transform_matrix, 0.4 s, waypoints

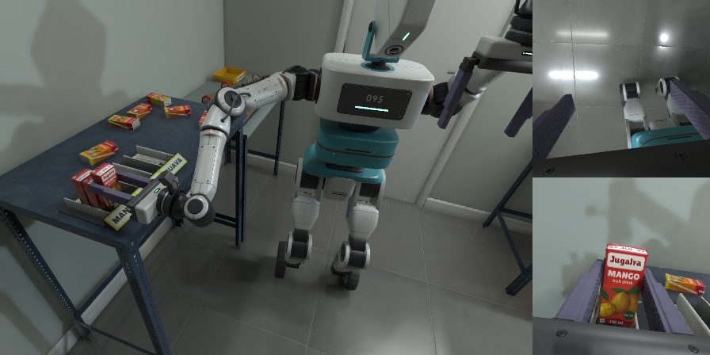R 529 -663 105, -18 -98 1, -98 18 0, 49. L 412 157 313, 0 0 -100, 0 -100 0, 128. Base. Camera 1029 -222 573, -79 -8 -61, -15 99 6
right matrix: -0.002 -0.983 -0.184 0.529 0.013 0.184 -0.983 -0.663 1.000 -0.004 0.013 0.105; gripper: 0.049
left matrix: 1.000 0.001 0.001 0.412 0.001 -1.000 -0.001 0.157 0.001 0.001 -1.000 0.313; gripper: 0.128
base: 0.000 0.000 0.000

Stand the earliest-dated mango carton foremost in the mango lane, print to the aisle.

right matrix: -0.001 -0.983 -0.184 0.529 0.010 0.184 -0.983 -0.667 1.000 -0.003 0.010 0.080; gripper: 0.047
